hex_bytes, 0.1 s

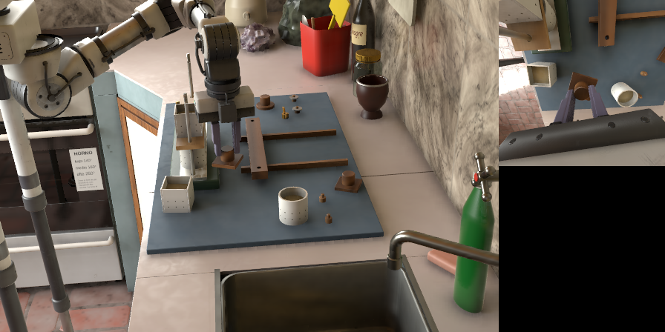R -79 618 1226, -1 100 3, 98 1 21, 27. Base. Camera 767, -3 48 88, 100 6 0

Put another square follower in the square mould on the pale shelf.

8E088C780807822790D4B800800800
